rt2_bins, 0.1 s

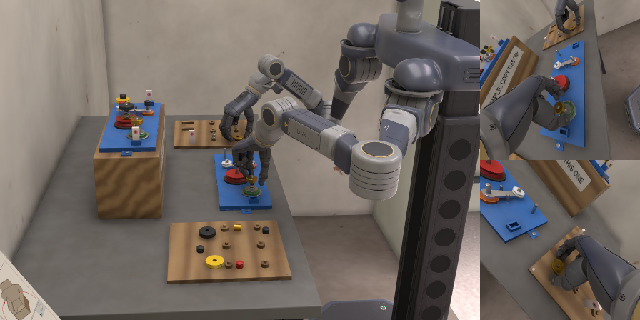R 432 -272 16, 0 0 -100, 94 33 0, 41, tips 15 19 124, 23 75 125, 6 75 125, -10 40 67, -22 39 60. L 420 91 47, -1 -1 -100, -49 87 -1, 40, tips 15 -19 124, 24 -75 125, 6 -74 125, -10 -40 66, -22 -39 59. Base. Camera 588 1461 693, -9 -91 -40, -100 9 2

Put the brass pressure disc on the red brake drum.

0 128 128 128 128 128 128 146 128 128 128 128 128 128 128 128 128 128 128 128 128 128 128 128 128 128 128 128 128 149 128 128 128 128 128 128 128 128 128 128 128 128 128 128 128 128 128 128
